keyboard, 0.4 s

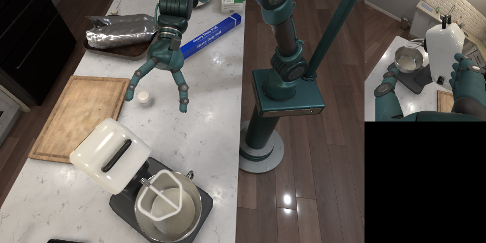R -110 441 332, -25 47 -85, -90 -44 1, 121, tips 0 -71 144, 35 69 147, 12 69 147, -12 69 147, -35 69 147. Camera 1790, -9 85 51, 99 10 0

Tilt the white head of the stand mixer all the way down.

> a66 r2 s30 k3 e3 j6
